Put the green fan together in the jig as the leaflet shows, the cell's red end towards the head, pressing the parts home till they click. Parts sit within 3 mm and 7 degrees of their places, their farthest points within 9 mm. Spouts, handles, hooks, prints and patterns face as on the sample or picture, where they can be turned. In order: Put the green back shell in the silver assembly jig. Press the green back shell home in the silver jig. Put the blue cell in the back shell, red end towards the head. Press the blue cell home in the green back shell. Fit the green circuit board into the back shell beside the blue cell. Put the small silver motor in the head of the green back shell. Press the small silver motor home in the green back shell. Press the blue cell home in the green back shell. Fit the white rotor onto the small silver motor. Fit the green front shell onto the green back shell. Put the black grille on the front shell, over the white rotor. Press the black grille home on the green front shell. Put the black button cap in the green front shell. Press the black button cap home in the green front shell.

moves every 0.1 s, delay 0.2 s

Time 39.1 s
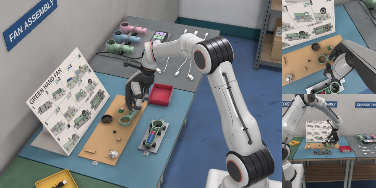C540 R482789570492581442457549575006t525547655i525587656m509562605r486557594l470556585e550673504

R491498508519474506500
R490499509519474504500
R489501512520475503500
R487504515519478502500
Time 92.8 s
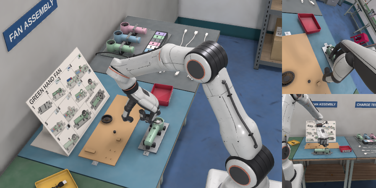C540 R488787552475596488593528526031t523530658i523602659m509562605r486556592l470555583e541666485

R487500509503469506500
R486499508503468506500
R486499508504468505500
R486499509505468504500
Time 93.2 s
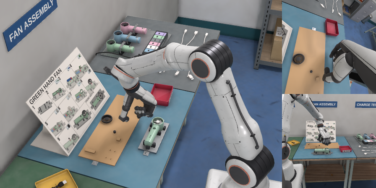C540 R482787555475594477568534565030t523530658i523602659m509562605r486557594l470556584e544664484

R486499508507468503500
R485499507508469503500
R485499507508469503500
R485499507509470502500
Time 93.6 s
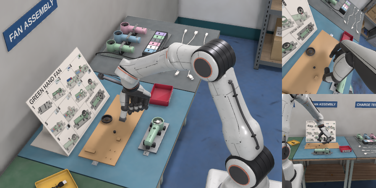C540 R476787559483595473527531591030t523530658i523602659m509562605r486557594l470556584e546663483

R484499507510470501500
R482499507512470501500
R480501508513470501500
R479503508513471500500
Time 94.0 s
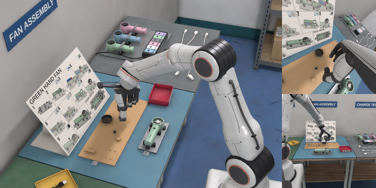C540 R469787562494598480482518597030t523530658i523602659m509562605r486557594l470556584e546663483

R477507510511476500500
R476509511509482500500
R480510510506490501500
R485509508503496501500
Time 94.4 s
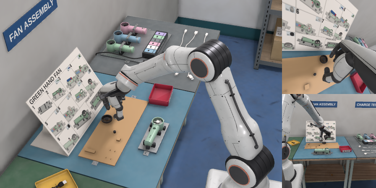C540 R459789567500600496445503584030t523530658i523602659m509562605r486557594l470556584e544665485

R492505505
hold
hold
R501499500500500501500
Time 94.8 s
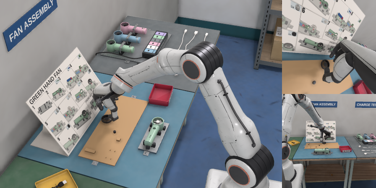C540 R453792570500600500440500580030t523530658i523602659m509562605r486557594l470556584e539669489

hold
hold
hold
R502505499500499500500
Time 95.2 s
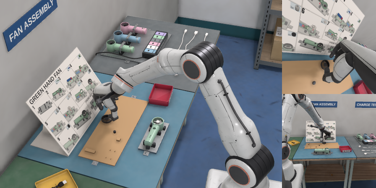C540 R453792571499600500440499580030t523530658i523602659m509562605r486557594l470556584e539669489

R502511499500498500500
R501514500
R501512500500499500500
R501510499
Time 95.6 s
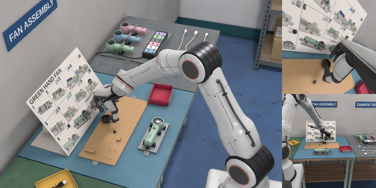C540 R454796570500600500439500579030t523530658i523602659m509562605r486557594l470556584e538670490

R501506499
R501502499
hold
hold
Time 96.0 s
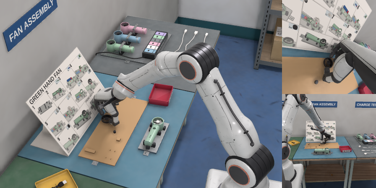C540 R454800571500600500438500579030t523530658i523602659m509562605r486557594l470556584e537672492

Rt501503497i501498498
R500499500t501505497i501496498
Ri501496498
Ri500496499
Ri500495500
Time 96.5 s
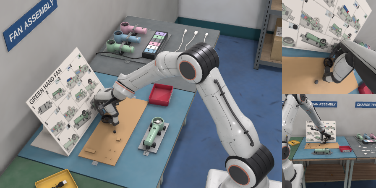C540 R454800571500600500438500579027t523533656i524600657m509562605r486557594l470556584e537672492

Rt500497501i500499500
Rt500501500i501497499m500500499r500501499l500500499
Rt500506499i501495497m500499495r500500496l501500496
Rt501508497i501492498l501501496
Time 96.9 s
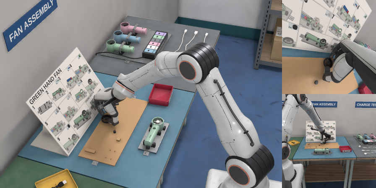C540 R454800571500600500438500579025t523533656i524596657m509562605r486557594l470556584e537672492

Rt501509497i501492498m500500495r500500496l501501496
Ri501491498m500500495r500500496l501501497
Rt500510497i501490497r500500496l500501497
Rm500500496r500501496l500501497
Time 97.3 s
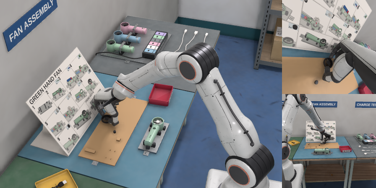C540 R454800571500600500438500579024t524534655i524596657m509562599r486557589l470557580e537672492

R501498499i502490496m500500496r499501496l500501497
R501493499
R501487499m500500496r499501496l500501497
R502478500500499500500
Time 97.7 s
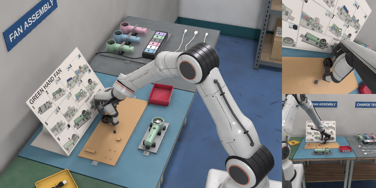C540 R454800571500600500438500579024t523533656i524596657m509562594r486558584l470558576e537672492

R504474499500498500500m500501497r500502497l500501498
R513475497500495500500
R523481493500493500500m500502498r500502499
R528487492500492500500
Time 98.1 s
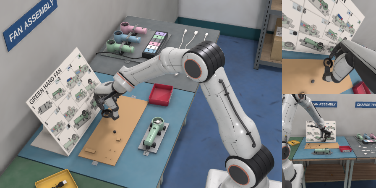C540 R455790570499600500436499577024t523534656i524596657m509562590r486559580l469559573e540669489

R527494493499491500500
R526499493499491499500
R526500493499491500500
R526500493499491500500
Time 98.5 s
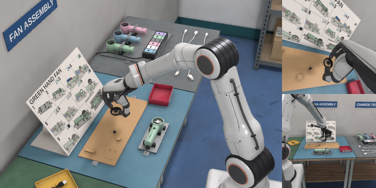C540 R466786568499600501427499569025t523534656i524596657m509564589r486560580l469559573e549663485

R528500493500491500500
R530499492500490499500
R533499491499488499500
R540500490499487500500
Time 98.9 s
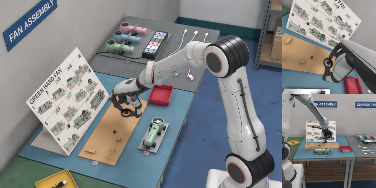C540 R478786565499600501419499558025t523534656i524596657m509564589r486560580l469559573e555660483

R545500488499487500500
R543500488499490500500
R538500490499493499500
R532502491
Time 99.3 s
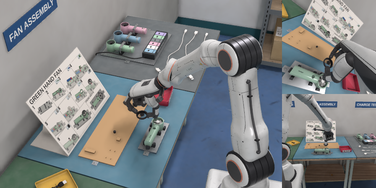C540 R495786560499600501409498542025t523534656i524596657m509564589r486560580l469559573e563657480

R526503493
R517504495
R510505497
R505504498
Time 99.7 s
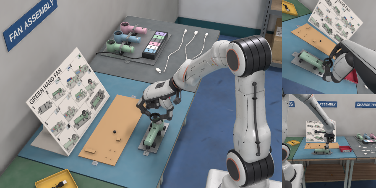C540 R507787557499600501408499538025t523534656i524596657m509564589r486560580l469559573e568656476

hold
hold
hold
hold
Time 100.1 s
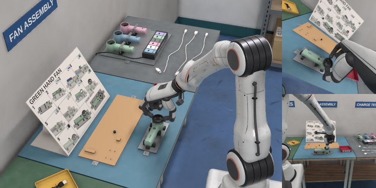C540 R509788557500600500408500538025t523534656i524596657m509564589r486560580l469559573e569656476

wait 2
R501501500499500501500
R501502500499500502500
R500503500
R500503500
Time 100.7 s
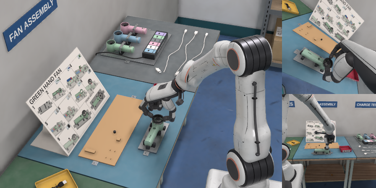C540 R509788557500600500408500538025t523534656i524596657m509564589r486560580l469559573e568656477

R500502500
R500502499
R501501499
hold
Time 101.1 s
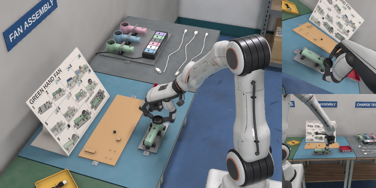C540 R509790557498600499408499538025t523534656i524596657m509564589r486560580l469559573e568656478

hold
Rt501508498i501492497r500501499
Rt500503499i500497499
Rt500499500i500501500r500499500
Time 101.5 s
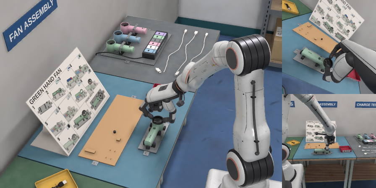C540 R509790557498600499408499538025t523534656i524596657m509564589r486560580l469559573e568656479

Rt499498500r500499500
Rt499497500i500502500
Rt500497500i500503500
Ri499505500m500499506r500499505l501498503
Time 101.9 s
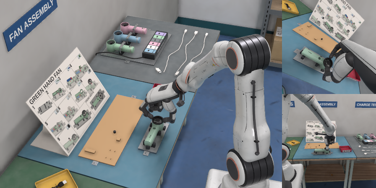C540 R510790557498600499408499538026t523533656i524597657m509564589r486560580l469559573e568656479

Rm500497510l501497505
Rt500501500m500498512r500496506l501497508
Rm500500509r500499508
Rm500501506l501499505
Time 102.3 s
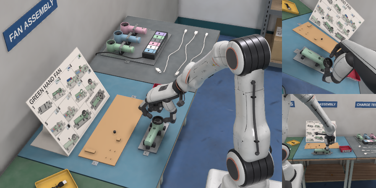C540 R510790557498600499408499538030t523530656i523602657m509561596r486558584l469557577e568656479

R500496500m500500504r500501505
R500493500t500502499i500497499r500500503l500500503
Rt501508499i501491499l500500502
Rt501511499i501488500
